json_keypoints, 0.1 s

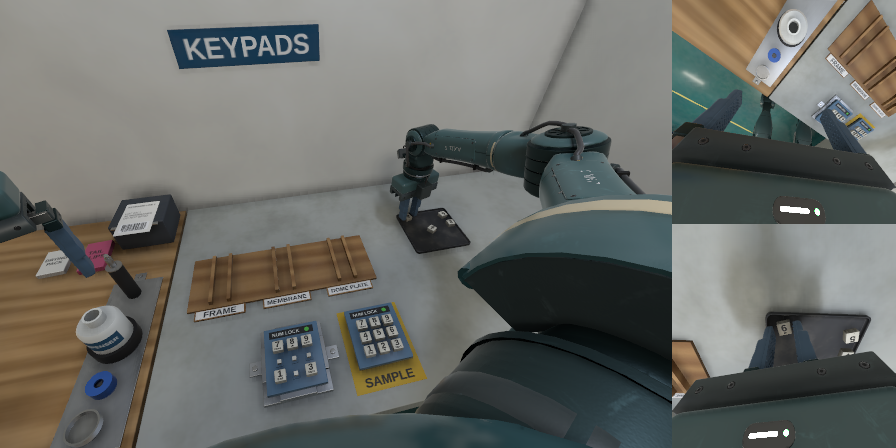R 453 -586 27, 0 -1 -100, -18 -98 1, 26. L 452 95 273, 0 0 -100, 0 -100 0, 110. Base. Head -39 42. Camera 95 -52 540, 58 -46 -67, -62 -78 0
{"right": {"points": [452.8, -584.9, 146.9, 457.0, -563.4, 26.7, 448.6, -608.3, 27.1]}, "left": {"points": [452.3, 94.6, 393.2, 452.3, 29.6, 273.2, 452.2, 159.6, 273.2]}, "base": [0.0, 0.0, 0.000], "head": [-0.674, 0.734]}

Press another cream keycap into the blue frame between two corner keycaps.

{"right": {"points": [452.8, -584.9, 141.9, 455.5, -571.8, 21.8, 450.1, -600.0, 22.0]}, "left": {"points": [452.1, 94.6, 393.3, 452.1, 29.6, 273.3, 452.0, 159.6, 273.3]}, "base": [0.0, 0.1, 0.000]}
